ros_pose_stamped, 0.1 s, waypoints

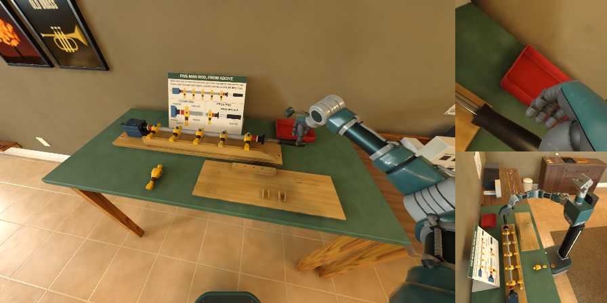R 666 -315 96, -1 0 -100, 98 -17 -1, 49, tips 15 15 124, 21 78 125, 4 79 125, -12 80 122, -28 81 109. Base. Head 0 44. Camera 144 -12 528, 71 1 -70, 0 -100 -1
pose: {position: {x: 0.6656, y: -0.3153, z: 0.0957}, orientation: {x: -0.766, y: -0.643, z: 0.004, w: 0.003}}
gripper: {position: 0.0486}
thumb: {thumb_x: 0.0146, thumb_y: 0.0149, thumb_z: 0.1243}
index: {index_x: 0.0210, index_y: 0.0785, index_z: 0.1251}
middle: {middle_x: 0.0041, middle_y: 0.0787, middle_z: 0.1250}
ring: {ring_x: -0.0124, ring_y: 0.0795, ring_z: 0.1217}
little: {little_x: -0.0276, little_y: 0.0813, little_z: 0.1093}
base: {forward: 0.0000, left: 0.0000, turn_left: 0.000}
head: {pan: -0.001, tilt: 0.768}

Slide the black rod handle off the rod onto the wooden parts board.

pose: {position: {x: 0.6656, y: -0.3153, z: 0.0807}, orientation: {x: -0.766, y: -0.643, z: 0.004, w: 0.003}}
gripper: {position: 0.0404}
thumb: {thumb_x: 0.0146, thumb_y: 0.0199, thumb_z: 0.1243}
index: {index_x: 0.0210, index_y: 0.0735, index_z: 0.1251}
middle: {middle_x: 0.0041, middle_y: 0.0737, middle_z: 0.1250}
ring: {ring_x: -0.0124, ring_y: 0.0745, ring_z: 0.1217}
little: {little_x: -0.0276, little_y: 0.0763, little_z: 0.1093}
base: {forward: 0.0004, left: -0.0007, turn_left: -0.001}
head: {pan: -0.006, tilt: 0.768}
